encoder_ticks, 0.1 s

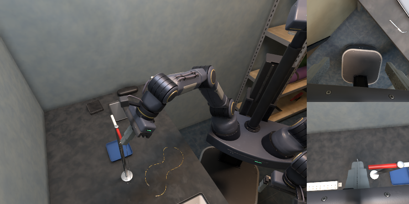R joints 5 28 2 35 -39 81 25, 597 -473 423, 46 -39 -80, -65 -76 0, 0. L joints -26 26 0 93 -19 71 34, 439 78 181, 0 0 -100, 0 -100 0, 110. Torso joints 447. Base. Camera 903 -229 964, -66 -30 -69, -41 91 0
2107,2362,2068,2446,1603,2966,2332,0,1748,2342,2047,3108,1832,2858,2435,110,447,0,0,2048

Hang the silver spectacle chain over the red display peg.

2107,2362,2068,2446,1603,2966,2332,0,1748,2342,2047,3108,1832,2858,2435,110,447,0,0,2048
